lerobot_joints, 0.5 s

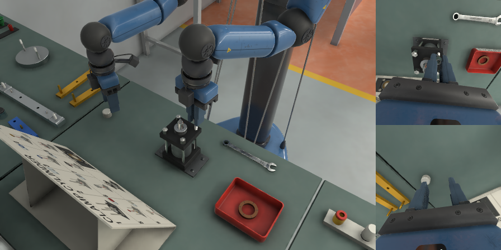R joints 0 19 78 0 -95 23, 559 -218 936, 2 0 -100, 39 92 1, 46. L joints -19 18 92 0 -110 13, 517 67 1009, 1 0 -100, 10 99 0, 12. Torso joints 827. Base. Camera 977 389 1599, -54 -41 -74, -59 80 -1
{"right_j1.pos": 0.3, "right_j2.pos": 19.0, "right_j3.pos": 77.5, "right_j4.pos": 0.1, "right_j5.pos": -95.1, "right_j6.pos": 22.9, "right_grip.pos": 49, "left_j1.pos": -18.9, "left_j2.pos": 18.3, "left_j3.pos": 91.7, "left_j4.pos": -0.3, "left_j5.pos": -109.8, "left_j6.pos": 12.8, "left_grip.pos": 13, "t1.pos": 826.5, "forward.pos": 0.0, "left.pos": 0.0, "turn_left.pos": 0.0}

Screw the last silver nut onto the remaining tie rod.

{"right_j1.pos": 5.5, "right_j2.pos": 18.6, "right_j3.pos": 71.1, "right_j4.pos": 0.2, "right_j5.pos": -87.8, "right_j6.pos": -5.8, "right_grip.pos": 49, "left_j1.pos": -18.8, "left_j2.pos": 18.3, "left_j3.pos": 91.7, "left_j4.pos": -0.3, "left_j5.pos": -109.8, "left_j6.pos": 12.7, "left_grip.pos": 0, "t1.pos": 826.5, "forward.pos": 0.1, "left.pos": 0.2, "turn_left.pos": 0.0}
